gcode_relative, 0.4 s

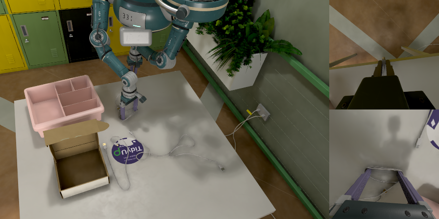R 256 54 763, 0 0 -100, 95 -30 0, 76. L -11 -62 770, -1 -9 -100, -65 75 -6, 10. Camera 1058 471 1762, -66 -19 -72, -38 92 10

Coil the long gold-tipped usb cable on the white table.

T1 G91 G1 X-3.3 Y0.1 Z-0.1 A0.0 B-0.1 C28.1 S77.8
T2 G91 G1 X-10.2 Y30.6 Z-0.7 A-0.4 B-1.0 C-11.3 S0.0
